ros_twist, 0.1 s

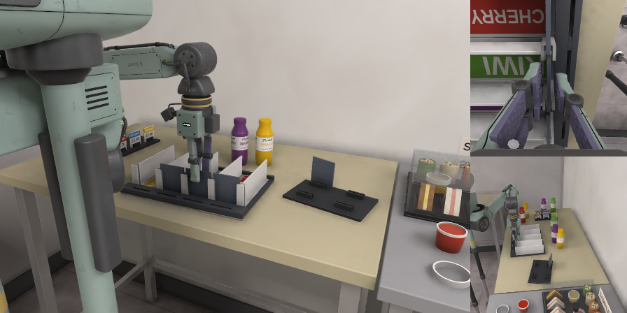R 472 -72 925, 0 1 -100, -100 -4 0, 16. Base. Camera -177 -479 1241, 84 41 -34, 44 -90 1

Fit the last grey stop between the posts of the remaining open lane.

twist: {linear: {x: 0.000, y: 0.000, z: 0.110}, angular: {x: 0.00, y: 0.00, z: 0.00}}
gripper: {position: 0.016}
cmd_vel: {linear: {x: 0.000, y: 0.000}, angular: {z: 0.00}}
